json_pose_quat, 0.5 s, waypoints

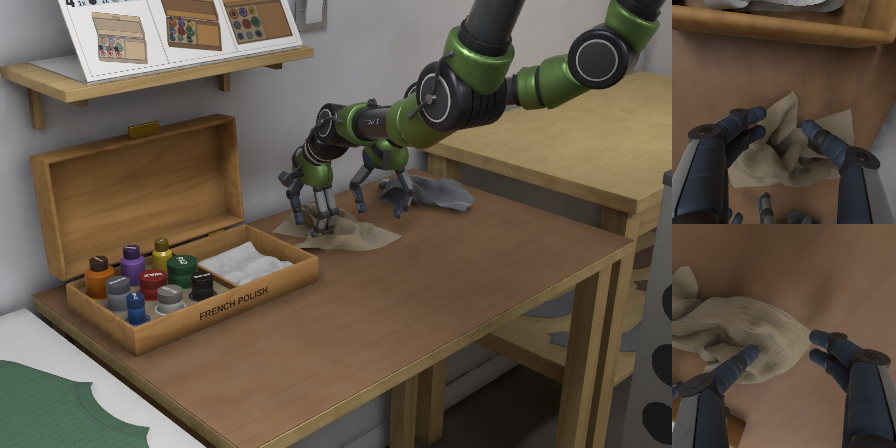R 595 0 879, 5 3 -100, -67 -74 -6, 55, tips 0 -37 145, 12 36 147, -12 35 147. L 631 155 875, 9 0 -100, 99 5 9, 39, tips 0 28 146, 12 -27 147, -12 -27 147. Base. Camera -584 1125 1527, 70 -60 -39, -65 -76 1
{"right": {"position": [0.595, 0.000, 0.879], "rotation": [0.025, -0.932, 0.361, -0.020], "gripper": 0.055, "thumb": [0.000, -0.037, 0.145], "index": [0.012, 0.036, 0.147], "middle": [-0.012, 0.035, 0.147]}, "left": {"position": [0.631, 0.155, 0.875], "rotation": [0.033, 0.689, 0.723, 0.030], "gripper": 0.039, "thumb": [0.000, 0.028, 0.146], "index": [0.012, -0.027, 0.147], "middle": [-0.012, -0.027, 0.147]}, "base": [0.000, 0.000, 0.000]}

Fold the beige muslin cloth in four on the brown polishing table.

{"right": {"position": [0.599, 0.007, 0.877], "rotation": [0.016, -0.905, 0.425, -0.007], "thumb": [0.000, -0.036, 0.146]}, "left": {"position": [0.633, 0.153, 0.875], "rotation": [0.036, 0.689, 0.723, 0.034], "gripper": 0.038}}
